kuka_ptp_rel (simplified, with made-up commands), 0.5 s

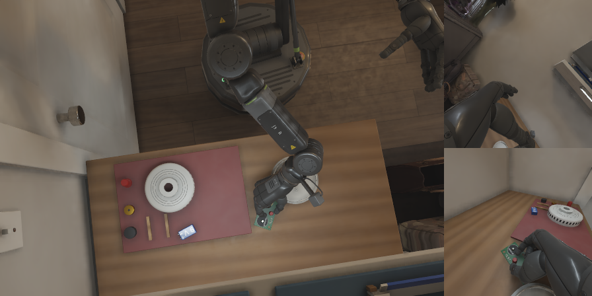R joints 60 8 -76 35 15 -74 147, 666 -244 837, 53 -3 -85, -4 -100 0, 9, tips 15 30 124, 15 65 125, 6 43 74, -9 41 65, -21 39 59. L joints 11 17 -27 137 -13 -58 118, 456 73 1161, 65 -76 -5, -76 -65 4, 96, tips 15 12 123, 21 -106 124, 4 -106 125, -13 -107 122, -28 -104 102. Torso joints 382. Base. Camera 576 -360 1826, -12 4 -99, 30 95 0

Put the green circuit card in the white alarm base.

R: PTP_REL {A1 -0.04, A2 -0.17, A3 0.00, A4 -0.37, A5 -0.04, A6 0.23, A7 0.01}
R: GRIP(2.7)
R: SET_thumb({thumb_x 0.1, thumb_y 1.1, thumb_z -0.5})
R: SET_index({index_x 0.8, index_y -3.4, index_z 0.4})
R: SET_middle({middle_x 0.1, middle_y 0.1, middle_z -5.3})
R: SET_ring({ring_x -0.8, ring_y -0.1, ring_z -5.2})
R: SET_little({little_x -0.6, little_y 1.2, little_z -4.5})
